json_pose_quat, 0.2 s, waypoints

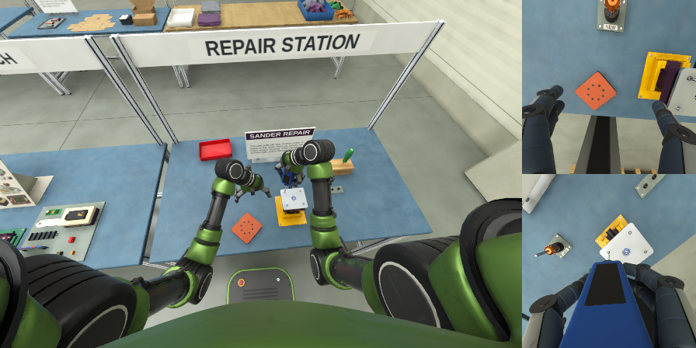R 482 -145 279, -1 1 -100, -59 -81 0, 35, tips 0 -27 144, 12 25 145, -12 25 146. L 443 7 210, 0 0 -100, 3 -100 0, 126, tips 0 72 146, 12 -71 147, -12 -71 147. Base. Head -4 58. Camera 100 -5 945, 53 -4 -85, -7 -100 0
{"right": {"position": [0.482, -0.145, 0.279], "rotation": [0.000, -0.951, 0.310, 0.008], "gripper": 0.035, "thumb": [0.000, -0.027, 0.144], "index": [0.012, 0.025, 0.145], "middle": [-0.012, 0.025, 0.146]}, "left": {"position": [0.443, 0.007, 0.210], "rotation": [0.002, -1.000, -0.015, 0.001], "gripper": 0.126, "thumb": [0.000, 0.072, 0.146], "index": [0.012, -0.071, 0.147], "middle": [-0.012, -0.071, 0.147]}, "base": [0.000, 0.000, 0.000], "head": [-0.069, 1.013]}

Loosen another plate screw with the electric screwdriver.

{"right": {"position": [0.482, -0.145, 0.275], "rotation": [-0.001, -0.951, 0.310, 0.011], "gripper": 0.021, "thumb": [0.000, 0.014, 0.121], "index": [0.012, -0.008, 0.131], "middle": [-0.012, -0.008, 0.131]}, "left": {"position": [0.445, 0.007, 0.211], "rotation": [-0.001, -1.000, -0.014, 0.000], "gripper": 0.125}, "head": [-0.070, 1.013]}
